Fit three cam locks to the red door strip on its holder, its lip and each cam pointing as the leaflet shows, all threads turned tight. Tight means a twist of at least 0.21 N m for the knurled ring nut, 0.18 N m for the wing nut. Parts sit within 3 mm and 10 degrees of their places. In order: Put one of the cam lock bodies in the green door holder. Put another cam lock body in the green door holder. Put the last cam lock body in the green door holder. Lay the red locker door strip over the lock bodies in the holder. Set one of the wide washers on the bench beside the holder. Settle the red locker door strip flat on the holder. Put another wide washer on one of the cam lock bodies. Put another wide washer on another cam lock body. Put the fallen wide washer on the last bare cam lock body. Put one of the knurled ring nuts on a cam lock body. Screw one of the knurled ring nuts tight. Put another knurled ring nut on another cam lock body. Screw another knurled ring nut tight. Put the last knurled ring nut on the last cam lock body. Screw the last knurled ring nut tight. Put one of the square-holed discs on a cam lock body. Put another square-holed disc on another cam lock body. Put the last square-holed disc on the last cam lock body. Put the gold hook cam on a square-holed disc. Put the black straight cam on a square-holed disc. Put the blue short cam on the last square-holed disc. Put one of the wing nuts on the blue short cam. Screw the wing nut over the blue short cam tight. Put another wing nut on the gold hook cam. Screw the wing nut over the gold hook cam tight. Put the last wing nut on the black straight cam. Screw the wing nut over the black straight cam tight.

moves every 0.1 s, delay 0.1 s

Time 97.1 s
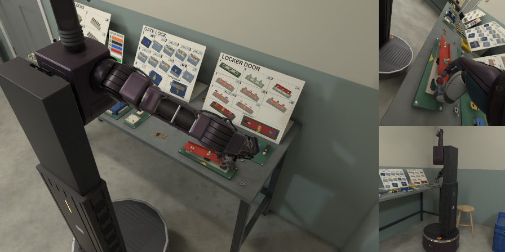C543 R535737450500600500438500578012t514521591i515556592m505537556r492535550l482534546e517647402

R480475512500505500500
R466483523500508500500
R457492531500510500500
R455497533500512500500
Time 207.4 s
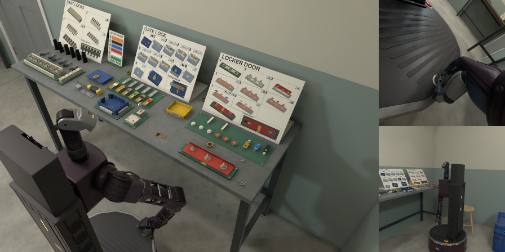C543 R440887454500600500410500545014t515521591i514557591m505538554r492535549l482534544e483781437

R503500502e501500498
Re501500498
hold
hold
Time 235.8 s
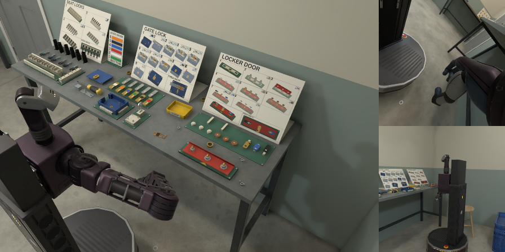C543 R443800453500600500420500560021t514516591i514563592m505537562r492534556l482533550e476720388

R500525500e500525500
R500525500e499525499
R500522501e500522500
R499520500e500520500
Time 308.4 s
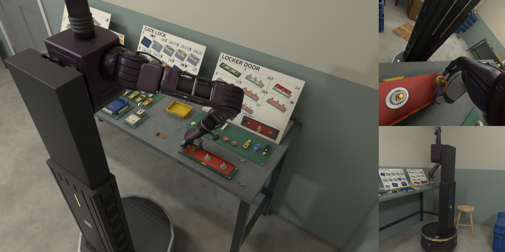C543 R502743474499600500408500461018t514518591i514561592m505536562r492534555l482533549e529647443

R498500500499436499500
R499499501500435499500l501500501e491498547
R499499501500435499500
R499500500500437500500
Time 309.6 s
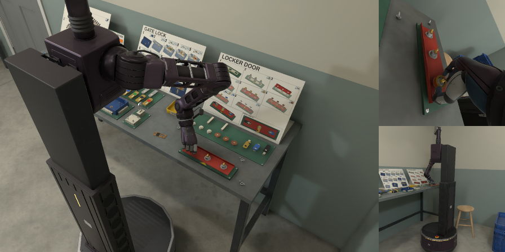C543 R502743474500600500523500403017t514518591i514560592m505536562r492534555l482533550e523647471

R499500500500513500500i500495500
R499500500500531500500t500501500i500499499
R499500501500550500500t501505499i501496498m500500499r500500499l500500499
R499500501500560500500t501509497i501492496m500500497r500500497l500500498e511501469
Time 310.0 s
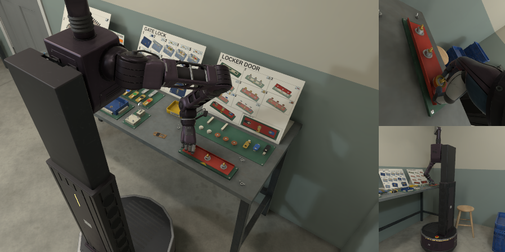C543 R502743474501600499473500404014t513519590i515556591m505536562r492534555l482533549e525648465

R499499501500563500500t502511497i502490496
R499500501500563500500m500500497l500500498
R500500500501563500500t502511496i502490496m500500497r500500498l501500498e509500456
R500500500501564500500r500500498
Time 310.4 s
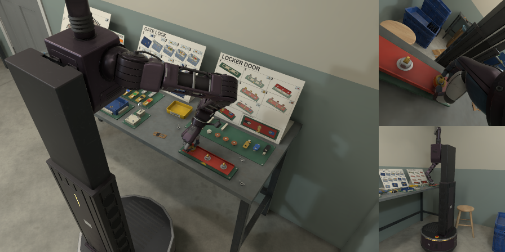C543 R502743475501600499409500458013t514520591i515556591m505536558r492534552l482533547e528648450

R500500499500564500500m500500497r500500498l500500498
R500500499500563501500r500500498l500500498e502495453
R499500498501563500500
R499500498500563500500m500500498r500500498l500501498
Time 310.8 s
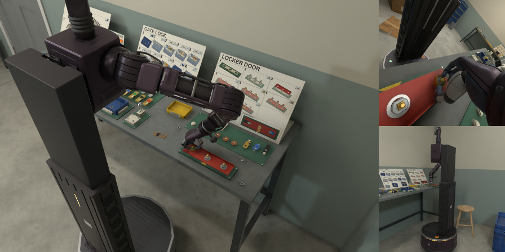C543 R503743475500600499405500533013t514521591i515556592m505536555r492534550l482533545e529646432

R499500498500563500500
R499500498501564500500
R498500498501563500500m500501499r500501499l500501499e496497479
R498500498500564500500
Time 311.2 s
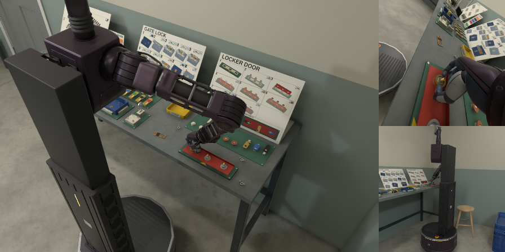C543 R504743475499600500464499593013t514521591i515557592m505537554r492534548l482535543e527644420

R497500499500564500500
R497500499500564500500
R497500498500559500500r499501499
R497500499500539500500
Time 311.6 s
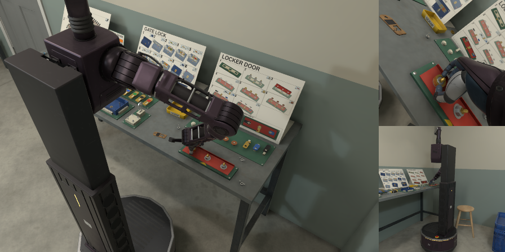C543 R504743474499600501547500588013t514521591i515557592m505537553r492535548l482535543e525651419

hold
hold
hold
R497499500500495500500t501505498i501494498
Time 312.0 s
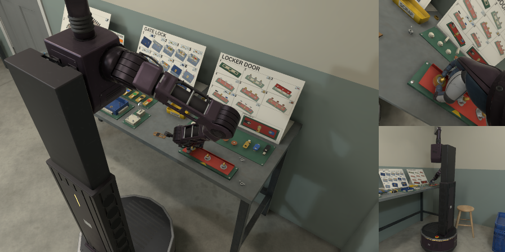C543 R504743474500600501560500580013t514521591i515557592m505537553r491535547l482535543e524653420

R497498501500487500500t500499500i500499500
R497498501500468500500t500497500i500502500
R498498502500449500500t500496500i500503499
R499499501500438500500i500502500
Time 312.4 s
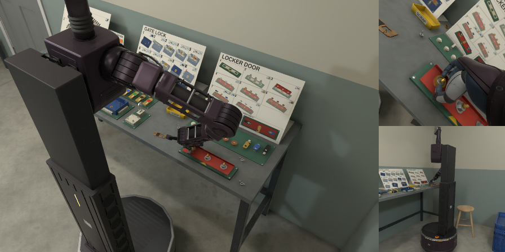C543 R503743474500600501524500597017t514519591i515559592m505537553r491535547l482535543e526648418

R499499501500435500500t500499500i500502500
R499499501500436500500t500501500m500499504r500498502l500500502
R499499501499435500500i499500500m500499506r500499505l500498504e505499519
R499499500499435499500m500499506l500499503
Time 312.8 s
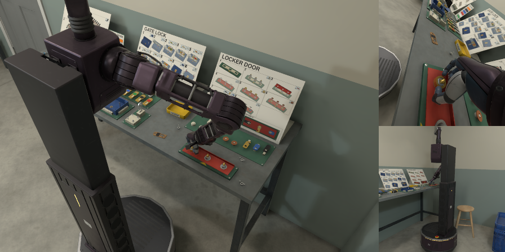C543 R503743474500600500440500580018t514518590i515561592m505536556r491534549l482535545e528644422

R498499501500435500500m500500505r500500503l501498504e504506535
R498500501500435500500r500500502l501499503
R498499501499436500500m500501502e501505548
R499499501499436499500r500500502
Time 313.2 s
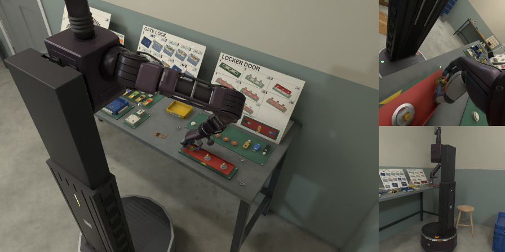C543 R502743474500600500400500505017t514518590i514560592m505536561r491534553l482533549e529646437

R499499501499435500500m500500501l500500501e496502552
R498500500499435500500r500500502l500500501e493505545
R498500500499436499500
R498500500500435499500
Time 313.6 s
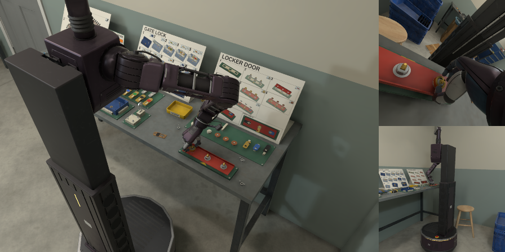C543 R502743474500600500433500426017t514518591i514560592m505536562r491534555l482533550e527648454

R499500500500435499500
R499501500500439499500e489498535
R499501500500445500500
R498501500499464500500e492497523
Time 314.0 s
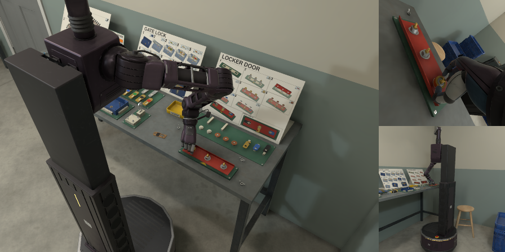C543 R502743474500600500510500401017t514518590i514560592m505536562r491534555l482533550e524647467

hold
hold
hold
R499500500500505500500i501495500
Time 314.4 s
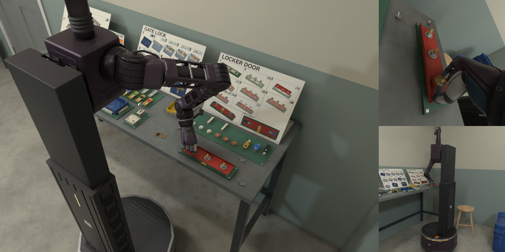C543 R502743474500600500523500403017t514518590i514560592m505536562r491534555l482533550e523647470

R499500500500512500500
R499500500500531500500i501495500
R498500501500550500500t500502500i500498499
R499500501501561500500t501507498i501495497m500500498r500500499l500500499e510503469
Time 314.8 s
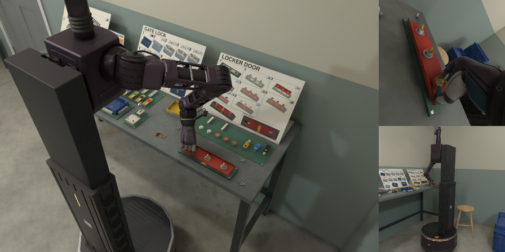C543 R502743474500600499473500404015t514519591i515556592m505536562r491534555l482533550e525648464

R499500501501563500500t501510497i501492496m500500497r500500497l501500498
R499500501500563500500t501511497i501491496
R499500501500563500500m500500497l501501498e508501457
R499500500500563500500m500500497r500500498l501500498
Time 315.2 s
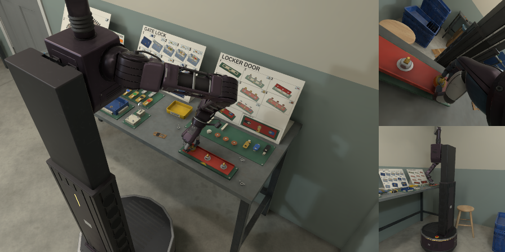C543 R502743475500600499414500449013t514520591i514556592m505537559r491534553l482533548e528648449

R499500500500563500500r500500498e504497454
R499501500500563500500m500500497r500500498l500500498
R499501499501563500500e499495454
R499501499501563500500m500500498r500500498l500500498
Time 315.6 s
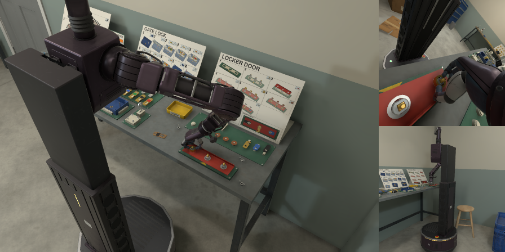C543 R503743475500600499406500533013t514520591i514556592m505537555r492534550l482533546e529647431

R499501499501563500500t502510496m500500498r500501498l500500498
R499500499500563500500
R499500499500563500500e497497483
R498500499501563500500m500501499r500501498l500501499
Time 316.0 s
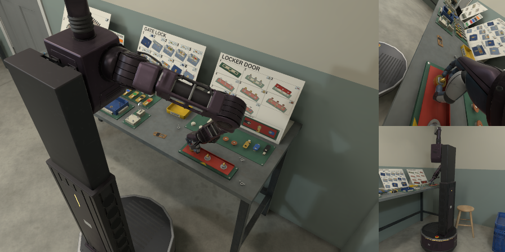C543 R503743475500600500464500593013t514521591i514556592m505537554r492535549l482533544e528644421

R498500499500563500500
R498500499500563500500
R498500499500559500500e492523507
R497500499500539500500
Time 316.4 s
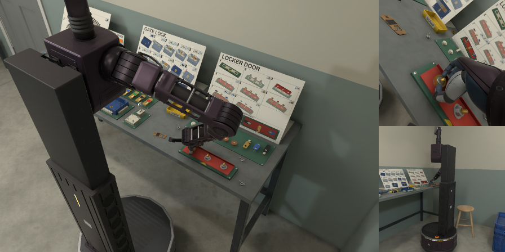C543 R503743474499600500554500584013t515521590i514557592m505538553r492535547l482534543e524651419

R497500500500516500500
hold
hold
R498499500500495500500t500506498i501492497r500501500l500501500
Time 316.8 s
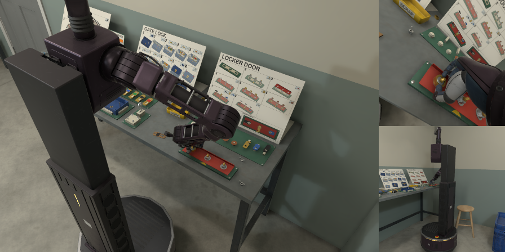C543 R503743474499600500560500580013t515521590i514557592m505538553r492535547l482534543e524653420

R498498501500487500500t500502499i500497499r500501500
R498498501500468500500t500499500i500501500r500499500l500499500
R499498502500449499500t500496501i500503500r500499500l500499500
R499498502500438500500t500497500
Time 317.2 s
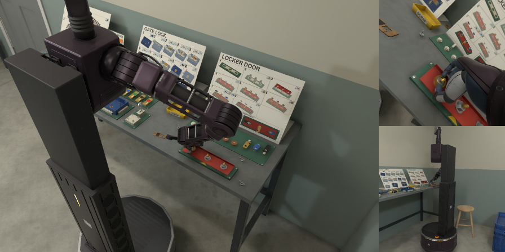C543 R503743474500600500513500599017t515519591i514559592m505538553r492535547l481534543e526648418

R499499501500435500500
R499499501500436500500m500499504r500499502l500500502
R498500501500435500500m500500505r500499505
R498499501499435500500m500500505r500500504l501499505
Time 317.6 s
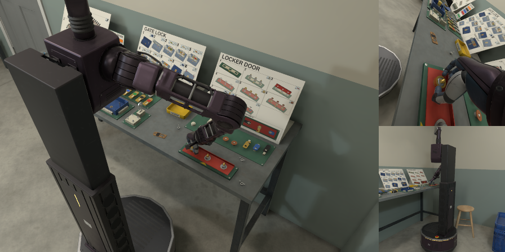C543 R503743475500600500440500580018t515518590i514560592m505537556r492534549l481534544e528644422

R499499500499435500500m500500505r500500503e503508533
R499499501499435500500t499500500i500500499m500499504r500500502l501500502
R498500502500435500500m500499503l500500501e501506547
R498500502500436500500m500500502r500500502l500500501
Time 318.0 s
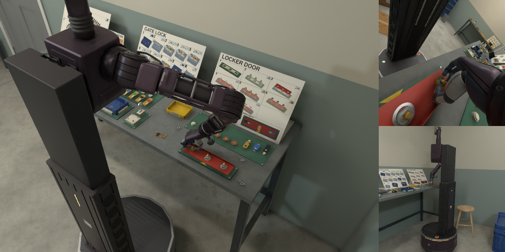C543 R502743474500600501400500492017t514518590i514560591m505536561r492534553l482533548e529647437

R498499501499436500500e496503550
R498499500499435499500r500500502l500500501
R499500500499435499500l500500501e492499547
R499501500499438499500l500500501
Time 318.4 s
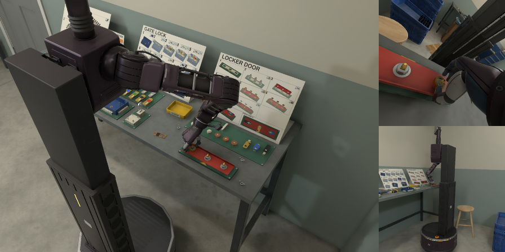C543 R502743474500600500434500425018t514518591i514560591m505537562r492534555l482533549e527647455

R499502500500445500500
R498501501500465500500
R498501501500485500500
R498500500
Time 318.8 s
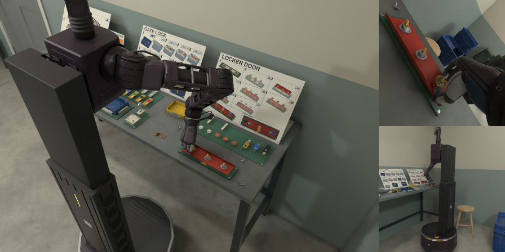C543 R502743474500600500480500402018t514518591i514560591m505537562r492534555l482533549e525648464

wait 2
Rt500501500
Ri500495500
R499500500500505500500t500501500
R499500501500513500500t501500500e501500497
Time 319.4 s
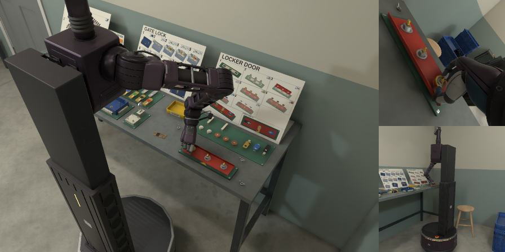C543 R502743474500600500480500402016t514518591i514558591m505537562r492534555l482533549e525648463

R499500501500531500500t500501500i500499500
R499500501500549500500t501505499i501497499m500500499r500500499
R500500500500560500500t501509498i501493497m500500497r500500497l501500498e509502461
R500500500500564500500t501507498i501494497
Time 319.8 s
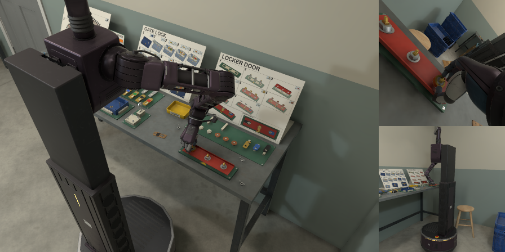C543 R502743475500600500436500423014t513520590i515556591m505537562r492534555l482533549e527648454

R500500500500564500500t501503499i500497499m500500497e507498455
R500500499500564500500m500500497r500501498l500501498
R500500499500563500500m500500498
R499501499500563500500e499495454
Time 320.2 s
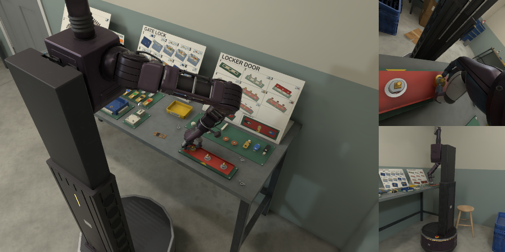C543 R503743475500600499400500500013t513521590i514557591m505537558r492534552l482533547e529647436

R499501498501563500500
R499500498501563500500
R498500498501564500500
R498500499501564501500e496498481
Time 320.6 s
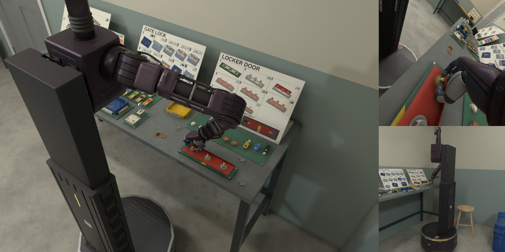C543 R503743475500600500436500577013t513521590i514557591m505537557r492535551l482534546e528644422

R498500499501564501500
R497500499500564500500
R497501499499563500500
R497501499500559500500
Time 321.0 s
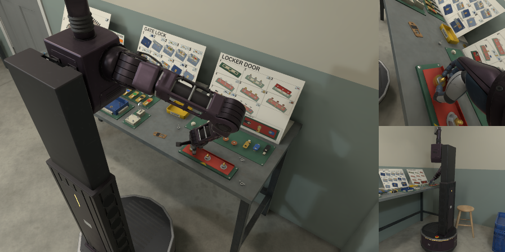C543 R504743474500600500518500598013t513521590i514557591m505537557r492535551l482534546e526648419

R497501499500539500500
R497501500500517500500
R498501500
hold
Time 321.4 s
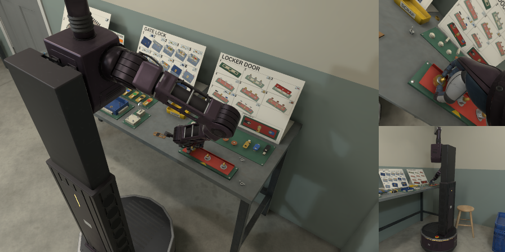C543 R503743474499600500560500580013t513521590i514558592m505537557r492535551l482534546e524652420

hold
R498500500500496500500t501501500i501497499
R498499501500489500500t499500500i500499500
R499498501500473500500t500498500i500502500
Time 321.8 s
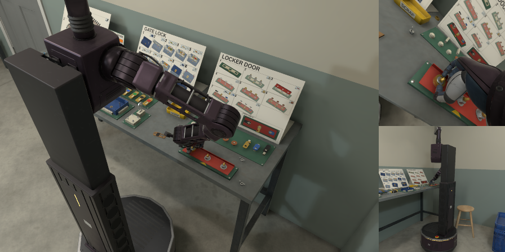C543 R503743474499600500555500584013t514521590i514558592m505537557r492535551l482534546e524652420

R499498502500457500500t499496500i499504500
R499499502500448500500
R499499502500445500500t500498500m500500502r500500501l500500501
R498500501500445500500m500500503r500499502l500499502
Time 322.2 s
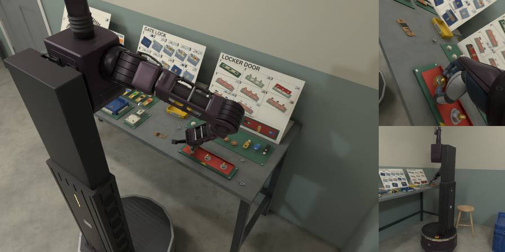C543 R503743475500600500484500599019t513518590i514562592m505537558r492535551l482534547e527645419

R499499501500445500500m500500504r500499503
R498499501500445500500l500499502e503502514
R498500501499446500500m500500502r500500502
R498501502500449500500l500500501
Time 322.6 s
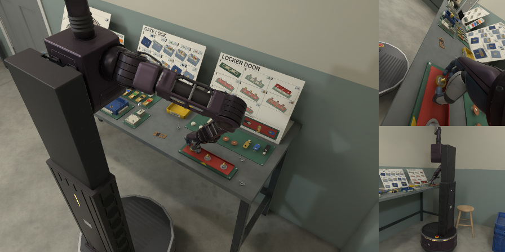C543 R503743474500600500427500568019t513518590i514562592m505537562r492534554l482533549e528645424

R499503502500454500500r500500501l500500501e502507529
R498503502500467500500
R498502501499481500500
R498501500499492500500
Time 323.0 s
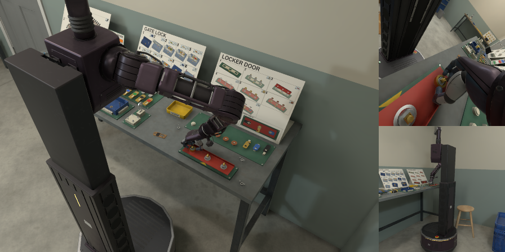C543 R503744475500600500404500528019t513518590i514562592m505537562r492534555l482533550e529647433

R499500500
hold
R499500501
hold
Rt502505500i501495500
hold
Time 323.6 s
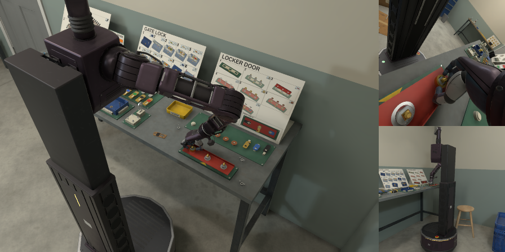C543 R503744475500600500403500525019t513518590i514562592m505537562r492534555l482533550e529647434

R499500500500501500500t501502501i501495500
R498500500500504500500t500499500i500499500
R498500500500508499500t500508497i501491496m500500499r500500499l501500499
R499500500500512499500t502517493i503484491m500500497r500500498l501500498
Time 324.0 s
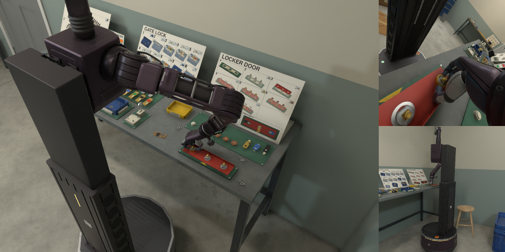C543 R503744475500600499404500529016t514518591i514558592m505537562r492534555l482533550e529647433

R500499500500517500500t503523490i504480488
R500499500500522500500m500500497r500500498l501500498
R499499500500526500500t505524489i504479488m500500497r500500498l500500498
R499499500500527500500r500500498
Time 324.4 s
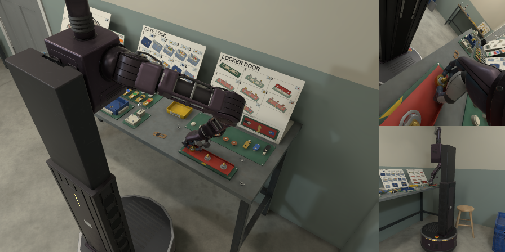C543 R503744475500600499414500552013t512521590i515556591m505537559r492534553l483533547e528646427

R499499500501527500500m500500497r500500498l500500498
R499500500501527500500
R500500500500527500500m500500498r500500498l500501498
R499500500500527500500m500500498r499500498
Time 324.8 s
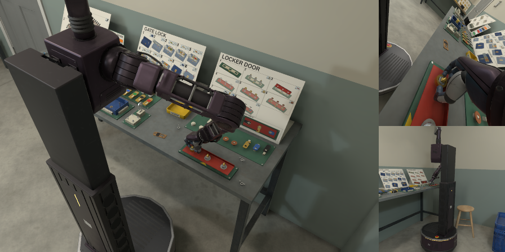C543 R503744475500600500439500579013t512521591i514557592m505537555r492534550l482533545e527645422

R499500500500528500500
R499500500500528500500e498500492
R500500500500522500500t506523488i505478487m500501499r500501499l500501499
hold
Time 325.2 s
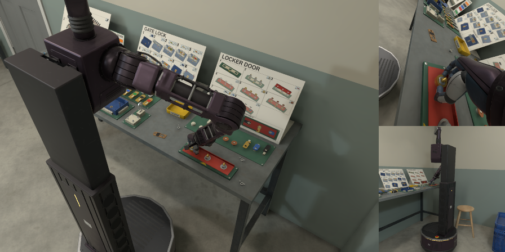C543 R503744474499600500473500596013t511521591i514557592m505537554r491534549l482534544e527645419

R500500500500504500500
hold
Rr500501499
hold
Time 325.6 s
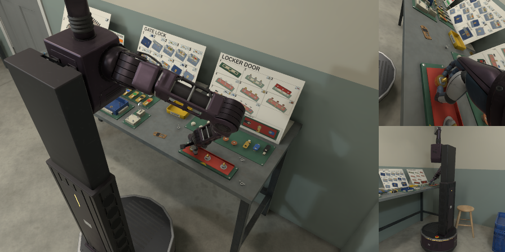C543 R503744474499600500478500598013t511521591i514557592m505538553r492535547l482535543e527645419

hold
R500500500500496500500t504513495i502488495
R500499501500490500500t500499500i500499500r500499500
R499499501500475500500t500498500i500502500
R498500502500461500500t498495501i499504500
